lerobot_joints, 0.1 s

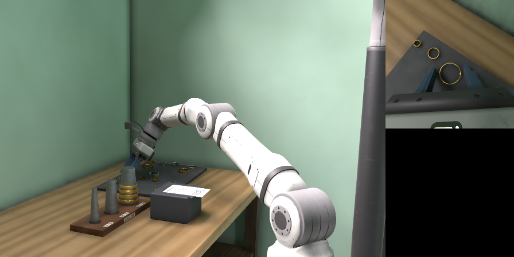R joints 40 61 41 35 74 90, 721 -390 35, 42 37 -83, 66 -75 0, 56. Torso joints 359. Base. Camera -77 1003 465, 36 -92 -17, -93 -37 2
{"j1.pos": 39.8, "j2.pos": 61.5, "j3.pos": 41.5, "j4.pos": 34.9, "j5.pos": 74.3, "j6.pos": 90.0, "grip.pos": 51, "t1.pos": 358.5, "forward.pos": 0.0, "left.pos": 0.0, "turn_left.pos": 0.0}

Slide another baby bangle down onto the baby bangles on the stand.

{"j1.pos": 39.8, "j2.pos": 61.6, "j3.pos": 42.2, "j4.pos": 35.0, "j5.pos": 73.5, "j6.pos": 89.4, "grip.pos": 51, "t1.pos": 358.6, "forward.pos": 0.2, "left.pos": 0.0, "turn_left.pos": 0.0}
